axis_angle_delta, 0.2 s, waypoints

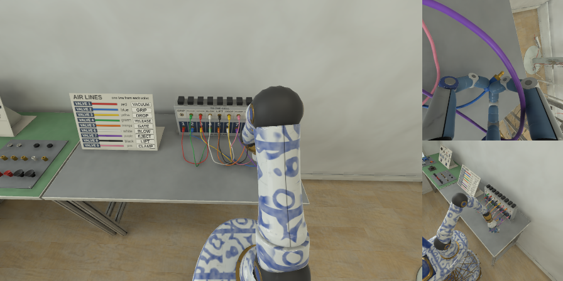R 491 -129 908, 9 -54 -84, -78 -57 28, 4, tips 0 -15 133, 4 1 126, -8 7 135. Base. Head 0 48. Camera 21 151 1596, 67 0 -74, 0 -100 0

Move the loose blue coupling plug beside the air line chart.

position: -4.4 3.3 0.2; rotation: 0.00 -0.61 0.79 0.3; gripper: 0.0; thumb: 0.0 0.8 -0.4; index: -0.1 0.0 0.3; middle: 0.8 -0.7 -0.7
base: -0.1 0.0 0.0
